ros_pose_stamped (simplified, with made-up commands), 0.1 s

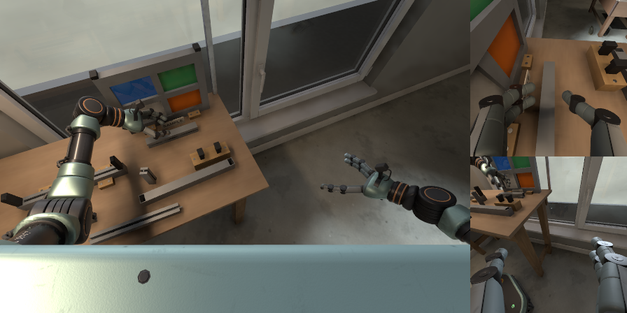R 405 -332 891, 59 65 -48, 71 -70 -7, 126, tips 0 -75 146, 12 74 147, -12 74 147. L 597 262 882, 31 -67 -68, -91 -41 -1, 41, tips 0 30 145, 12 -29 146, -12 -29 146. Base. Head 0 61. Camera 118 -1 1514, 48 0 -87, 0 -100 0
right_pose: {position: {x: 0.4047, y: -0.3322, z: 0.8910}, orientation: {x: -0.800, y: -0.315, z: -0.460, w: 0.223}}
right_gripper: {position: 0.1261}
right_thumb: {thumb_x: 0.0000, thumb_y: -0.0749, thumb_z: 0.1456}
right_index: {index_x: 0.0115, index_y: 0.0736, index_z: 0.1467}
right_middle: {middle_x: -0.0115, middle_y: 0.0736, middle_z: 0.1467}
left_pose: {position: {x: 0.5973, y: 0.2622, z: 0.8817}, orientation: {x: 0.770, y: -0.497, z: 0.338, w: 0.215}}
left_gripper: {position: 0.0412}
left_thumb: {thumb_x: 0.0000, thumb_y: 0.0298, thumb_z: 0.1451}
left_index: {index_x: 0.0115, index_y: -0.0285, index_z: 0.1463}
left_middle: {middle_x: -0.0115, middle_y: -0.0285, middle_z: 0.1463}
base: {forward: 0.0000, left: 0.0000, turn_left: 0.000}
head: {pan: -0.001, tilt: 1.063}

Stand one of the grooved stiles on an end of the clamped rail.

right_pose: {position: {x: 0.4048, y: -0.3322, z: 0.8909}, orientation: {x: -0.799, y: -0.316, z: -0.460, w: 0.222}}
left_pose: {position: {x: 0.6067, y: 0.2476, z: 0.8577}, orientation: {x: 0.770, y: -0.497, z: 0.338, w: 0.215}}
left_gripper: {position: 0.0404}
left_thumb: {thumb_x: 0.0000, thumb_y: 0.0280, thumb_z: 0.1452}
left_index: {index_x: 0.0115, index_y: -0.0272, index_z: 0.1463}
left_middle: {middle_x: -0.0115, middle_y: -0.0272, middle_z: 0.1463}
